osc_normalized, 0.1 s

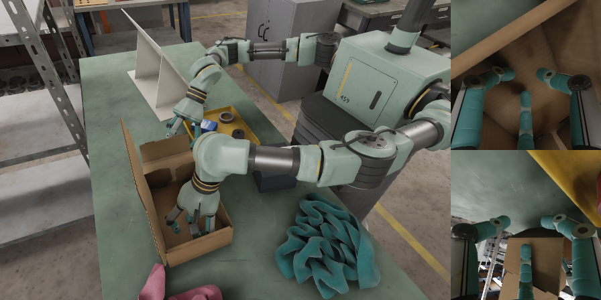R 653 -178 907, 61 30 -73, -24 95 19, 52, tips 0 -33 146, 29 17 146, -30 17 147. L 722 77 882, 32 -2 -95, 94 -7 32, 37, tips 0 26 147, 23 -13 147, -23 -14 147. Base. Camera 809 388 1460, -36 -61 -71, -87 49 3

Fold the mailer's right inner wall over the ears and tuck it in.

[0.008, 0.021, 0.019, 0.003, -0.002, -0.014, 0.18, 0.000, 0.000, 0.000, 0.000, 0.000, 0.000, 0.000, 0.000, 0.000, 0.000, 0.000, 0.000, 0.000, 0.000, 0.000, -0.01, 0.000, 0.000, 0.000, 0.000, 0.000, 0.000, 0.000, 0.000, 0.000, 0.000, 0.000, 0.000]
